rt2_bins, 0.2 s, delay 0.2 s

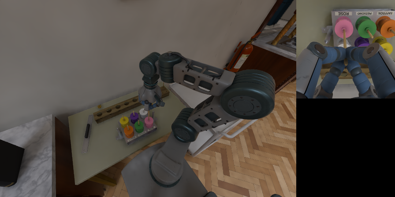R 326 -61 259, 3 2 -100, 72 69 4, 0, tips 0 -9 156, 9 0 157, 0 9 157, -9 0 157. Base. Camera 8 125 752, 57 -32 -76, -49 -87 0

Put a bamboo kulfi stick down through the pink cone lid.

0 128 128 97 128 128 128 255 128 128 128 128 128 127 128 128 128 128 128 128 128 128 128
